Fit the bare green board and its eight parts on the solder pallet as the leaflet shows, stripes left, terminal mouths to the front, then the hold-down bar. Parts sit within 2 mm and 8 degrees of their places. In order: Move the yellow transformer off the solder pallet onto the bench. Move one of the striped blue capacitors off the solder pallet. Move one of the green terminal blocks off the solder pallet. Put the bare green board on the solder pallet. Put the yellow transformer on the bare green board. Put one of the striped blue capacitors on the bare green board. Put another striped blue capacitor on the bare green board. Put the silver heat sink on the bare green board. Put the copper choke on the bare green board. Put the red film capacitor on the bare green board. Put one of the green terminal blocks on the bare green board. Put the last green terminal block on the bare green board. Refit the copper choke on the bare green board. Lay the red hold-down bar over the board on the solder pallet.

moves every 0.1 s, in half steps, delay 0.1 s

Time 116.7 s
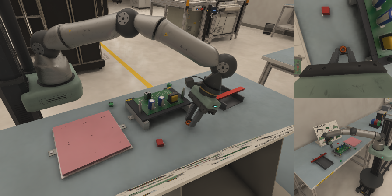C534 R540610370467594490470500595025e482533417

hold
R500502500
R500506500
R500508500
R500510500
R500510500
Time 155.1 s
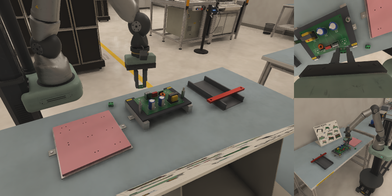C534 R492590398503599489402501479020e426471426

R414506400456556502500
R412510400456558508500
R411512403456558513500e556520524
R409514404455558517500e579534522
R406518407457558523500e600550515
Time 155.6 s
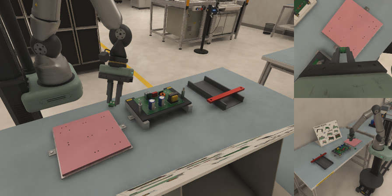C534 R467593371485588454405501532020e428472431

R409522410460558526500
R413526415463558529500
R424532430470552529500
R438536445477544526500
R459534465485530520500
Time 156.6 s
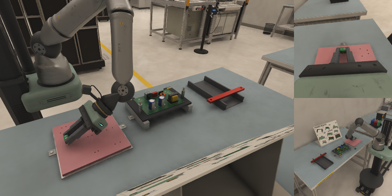C534 R437605344426551455448501586020e468503423

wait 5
R500502500
R501506502501502502500
R501508504
R501508502
R500508500
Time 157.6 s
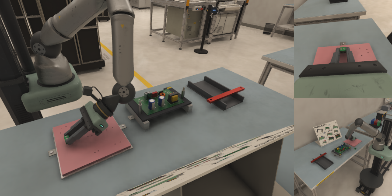C534 R437607344425550456449500586020e469505423

R500510500
R500510500
R500508500
R500506500
R500504500
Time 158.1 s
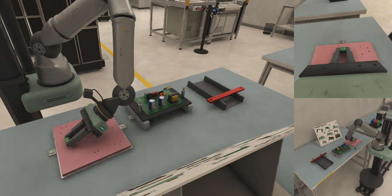C534 R437609344425550456449500586020e470506422

hold
R500500500
hold
hold
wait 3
R500500500500500500512
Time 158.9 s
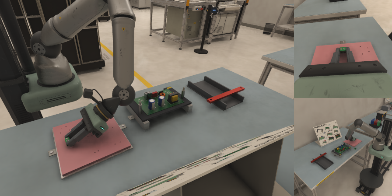C534 R437609344425550456449500586020e470506422

hold
hold
hold
R500486500
R500462500
R498454501503508495500
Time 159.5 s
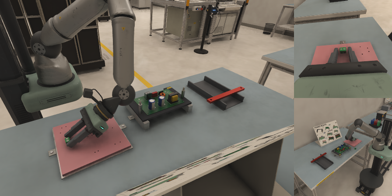C534 R437608344425550456449500586032e470506422

R495466504506522487500
R495482504510538478500
R494494506512552467500
R496500506510558461500
R498502507506560460500
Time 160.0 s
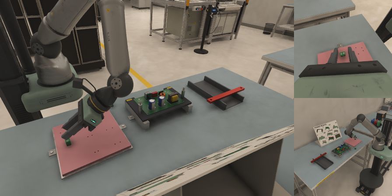C534 R436600345426564479474501596032e459495414

R500500506501560460500
R501500504497560459500
R503500503493560460500
R504500501487560462500
R503500497483560461500
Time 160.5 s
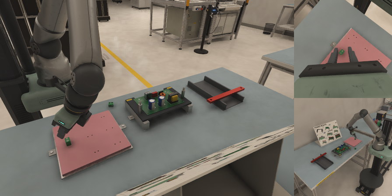C534 R436600347455588514530501595032e444487402

R504498494480560465500
R504498492477558470500
R503500491474554473500
R499500492476544478500
R501500496483532487500
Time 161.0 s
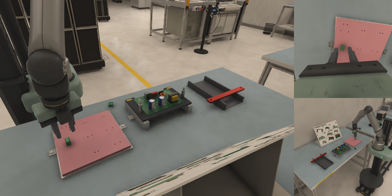C534 R437600345492599509576500565032e431478404

R501500497489520493500
hold
hold
hold
hold
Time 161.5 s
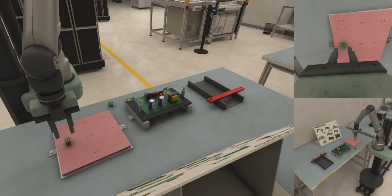C534 R437600344500600500586500551032e428476406

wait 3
R502524499500502500500
R502546499
R500548500
R500536500499500498500
R501520502
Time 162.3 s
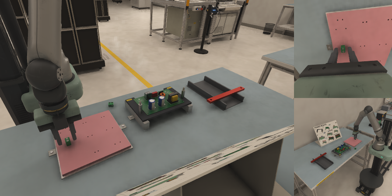C534 R437608344500600500586500551032e431479402

R500508500
hold
R500500500
R500500500500500500476
hold
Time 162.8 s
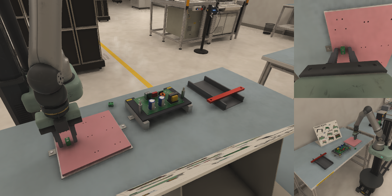C534 R437610344501600500586499551032e432480400

R500500500
hold
R500496500
R500476500
R500454500500500500504
R500452500
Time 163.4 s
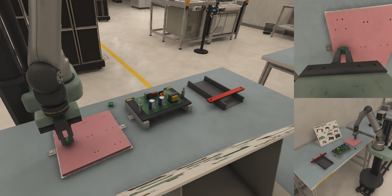C534 R437608344501600500586500551013e431479401

R500464500
R500482500
hold
hold
hold
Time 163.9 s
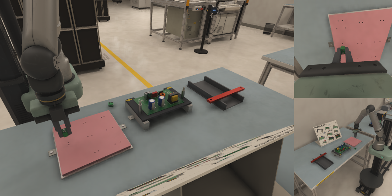C534 R437600344501600500586500551013e428476406

hold
hold
R518490515500490500500
R537482534500478500500
R558480555498464501500
R573482567500452500500
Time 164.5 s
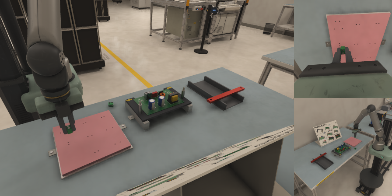C534 R441598348501600500582500557013e427475409

R579484573500444500500
R579488575500440500500
R581494574500438500500
R581496574500436500500
R579498575502434499500
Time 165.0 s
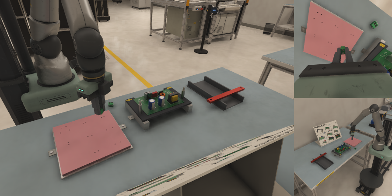C534 R462595367500600499542501591013e425472419

R579502575502434499500
R579506573500434500500
R576508570499436498500
R567512564501442497500
R557518553502448499500
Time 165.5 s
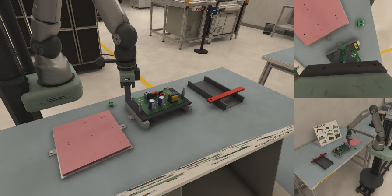C534 R484595387501600500480501598013e430473424

R542520539500460500500
R525518525500472500500
R512510511501486497500
hold
R500500500
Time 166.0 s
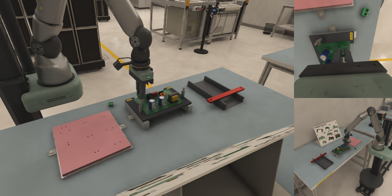C534 R494600397501600500449500586013e437476424

hold
hold
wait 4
R500502500498500501500
R500506500499500503500
R500510500499500503500
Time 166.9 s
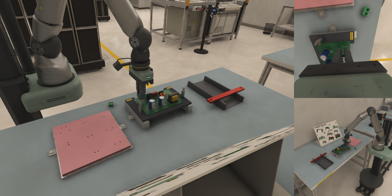C534 R494600397501600500449500586013e437476424

R502512499
R500512500
R500512500
R500510500
hold
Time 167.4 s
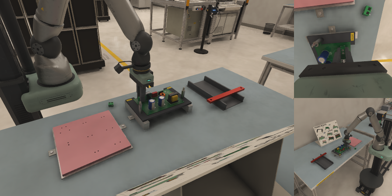C534 R494603397500600500449500586013e439478424

R500500500
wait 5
R500500500500500500512
hold
hold
hold
R500490500
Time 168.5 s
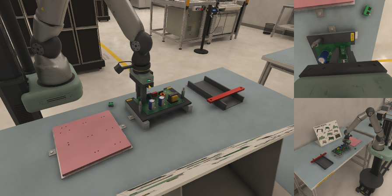C534 R494603397500600500449500586025e439478424

R500468500
R492452501501494497500
R475454502506478494500
R459468503511460488514
R449486504516444484500
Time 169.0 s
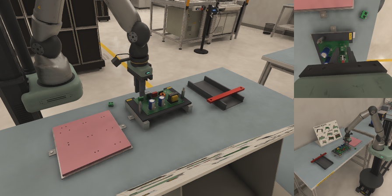C534 R492595397502600502443500582025e431474424

R441502507520436483500
R441512507524432484500
R440516509525432487500
R440520509527432491500
R442522509527432493500
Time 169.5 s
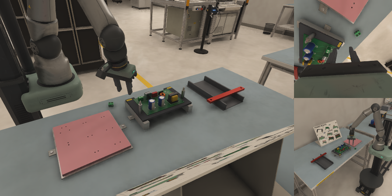C534 R476595399509596525407500537039e420471416

R445526506528436497500
R451526506525444500500
R463526504517458501500
R478520503511474501500
R490510501505488503500
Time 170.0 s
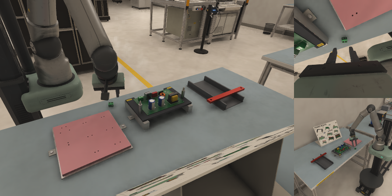C534 R463602400492588547401500483039e426476404

hold
hold
hold
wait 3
R502524499499506498500
R502546499499512498500
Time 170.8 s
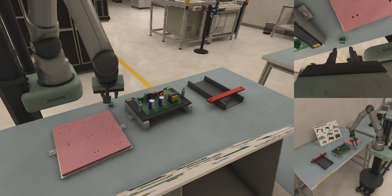C534 R462603401489587549402500478039e428477402

R500548500
R500538500
R502522499
hold
hold
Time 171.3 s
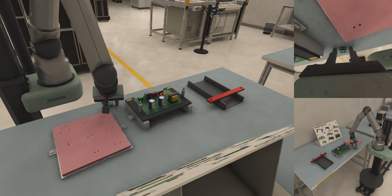C534 R462613400492587549401500483039e433482396

R500500500498500501475
hold
hold
hold
R500496500
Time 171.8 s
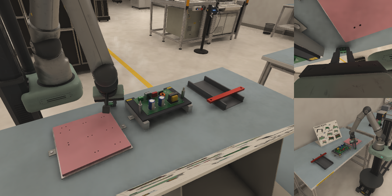C534 R462613400492587548401500483020e433482397

R500476500
R500456500
R498452501
R500464500
R500480500
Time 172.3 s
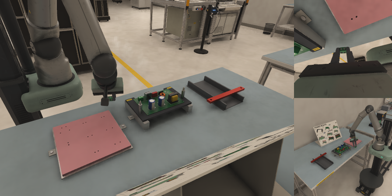C534 R462605400492587548401500483020e428478401

hold
hold
hold
R494492477489510497500
R486486452473522496500
R479486435460532499500
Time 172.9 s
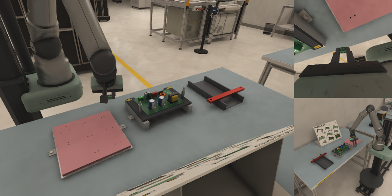C534 R461603398494589546401500486020e425476404

R478492427450538502500
R477496425447540505500
R475500424446540507500
R474502427447538511500
R472502429448540515500
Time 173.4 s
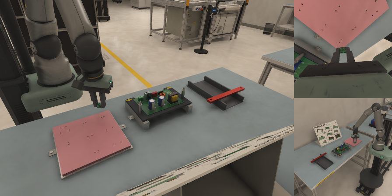C534 R455601379500600504402500521020e416470415

R472502429450540521500
R471502432449540525500
R470504434451540529500
R468504435453540530500e623556541
R469504437457540535500
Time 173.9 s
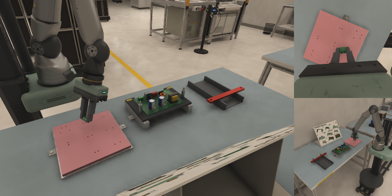C534 R447601361475590464417499556020e432474423

R469504443460540538500
R471508451464536537500
R474512460471532535500
R480514473480524528500
R488514483487516519500
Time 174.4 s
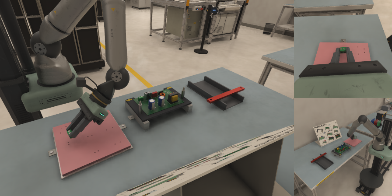C534 R439603346434559454442500582020e464497427

R494508494492508509500
hold
hold
hold
hold
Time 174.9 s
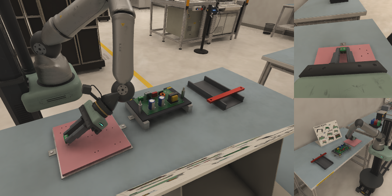C534 R437605344426550455448500586020e470505426

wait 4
R500502500501502502500
R500506500
R500508500
R500508500
R500510500
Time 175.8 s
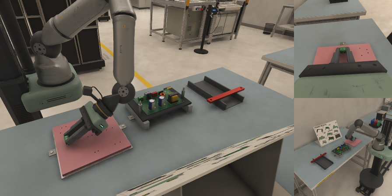C534 R437606344425550456449500586020e471506425

R500510500
R500508500
R502508499
R502508499
R501506502500500500500
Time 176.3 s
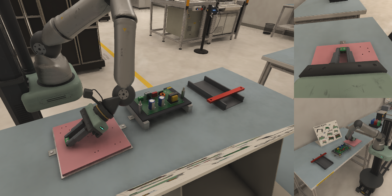C534 R437609344425550456449500586020e472508425

R500500500
hold
hold
hold
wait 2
R501500502500500500512
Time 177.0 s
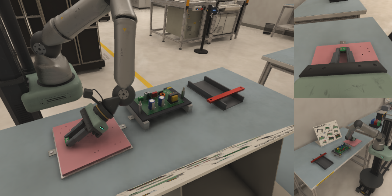C534 R437609344425550456449500586020e472508425

hold
hold
hold
R500494500
R500472500
R500456500501504497500
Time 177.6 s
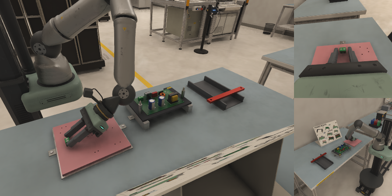C534 R437607344425550456449500586032e472508425

R496460501505518490500
R494474502509532482500
R494488506510546472500
R494498508511556463500
R496502508508560460500
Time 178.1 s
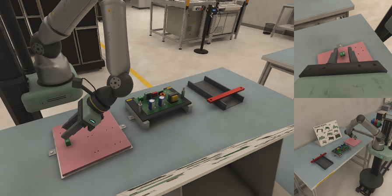C534 R436600345426565480475501597032e462497418

R499502504503560459500
R502502506499560458500
R503500503495560460500
R504500501489560461500
R503500497484560463500
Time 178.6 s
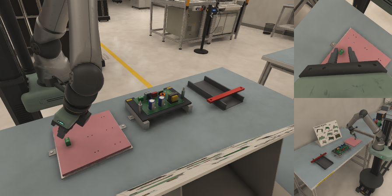C534 R436600346456589514532500595032e447488404

R503500495480560465500
R503498495478558465500
R504498492475554470500
R501500491475550477500
R502502493480538485500
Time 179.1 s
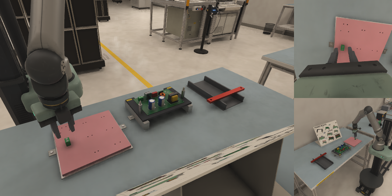C534 R437600345493599508577500564032e434479404

R501500496486524490500
R501500497492512496500
R498500501497504499500
hold
R500500500
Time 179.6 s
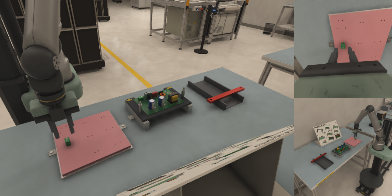C534 R437600344500600500586500551032e430477407

hold
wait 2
R499524498
R501546497
R502548499502502499500
R500536500
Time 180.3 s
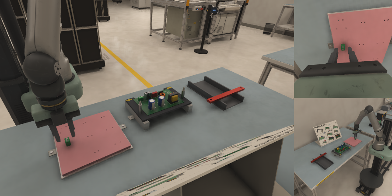C534 R437605344500600500586500551032e432479404

R500520500500500500500
hold
hold
R498500501500500500476
hold
